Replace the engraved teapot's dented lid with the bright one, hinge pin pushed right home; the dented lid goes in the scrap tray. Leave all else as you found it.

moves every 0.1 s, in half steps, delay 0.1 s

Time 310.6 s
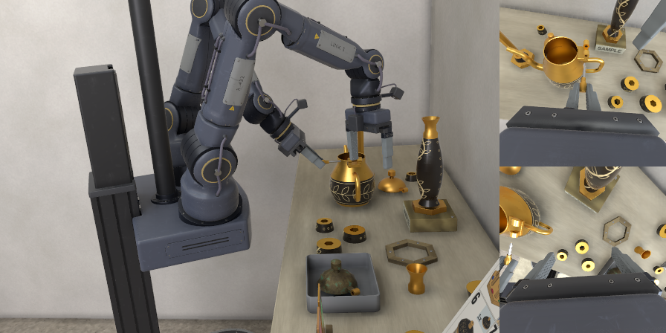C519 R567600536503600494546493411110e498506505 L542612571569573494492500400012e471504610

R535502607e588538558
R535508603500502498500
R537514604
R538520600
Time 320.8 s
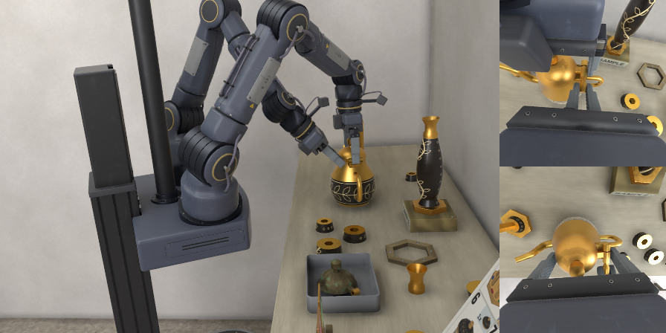C519 R564612580501600494498494400108e514513534 L556612568567574499498500400018e477508607

R496476502 L494482503500500500538
R496458502 L484468502
R496446502 L476458503
R496436502 L464454502
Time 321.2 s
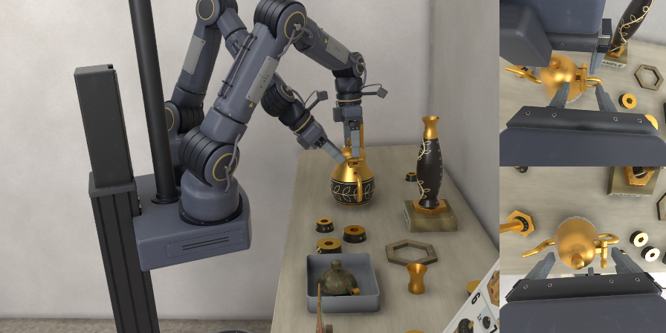C519 R564606580501600494497494400110e512512533 L554607569567574499499500400058e474506609

R496434500 L458454503
R496448500 L464466502
R496468502 L476480503
R496488502 L488492501
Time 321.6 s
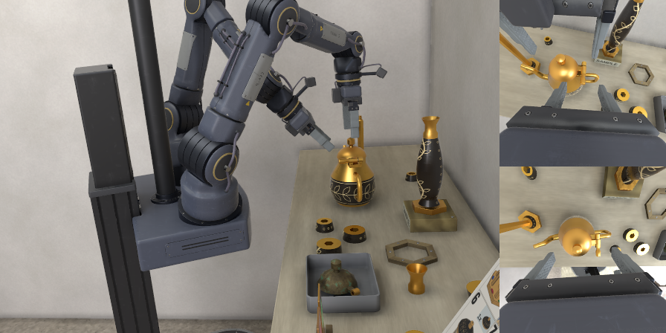C519 R564593580501600494497494400110e509509530 L547598569567574499498500400060e466502616

R496496502
hold
hold
hold
